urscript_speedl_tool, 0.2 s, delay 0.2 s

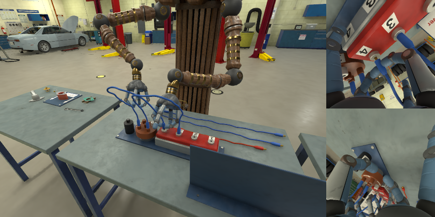R -181 486 850, -1 86 -52, 100 3 5, 26, tips 0 -23 163, 143 0 160, 0 23 163, -145 0 159. L -9 473 610, -24 77 -59, 92 -1 -39, 10, tips 0 15 162, 116 0 176, -2 -15 161, -115 1 177. Base. Camera 592, -1 51 86, 100 2 0

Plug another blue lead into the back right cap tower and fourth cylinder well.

speedl(in_tool([0.000, 0.000, 0.000, 0.00, 0.00, 0.00]), a=5) # right
rq_move(221) # right
set_thumb([0.000, 0.000, 0.000]) # right
set_index([0.000, 0.000, 0.000]) # right
set_middle([0.000, 0.000, 0.000]) # right
set_ring([0.000, 0.000, 0.000]) # right
speedl(in_tool([0.021, 0.003, 0.025, 0.00, 0.00, 0.00]), a=5) # left
rq_move(255) # left
set_thumb([0.000, 0.000, -0.005]) # left
set_index([0.000, 0.000, 0.000]) # left
set_middle([0.003, 0.001, -0.005]) # left
set_ring([0.000, 0.000, 0.000]) # left
set_base([0.000, 0.000, 0.00])
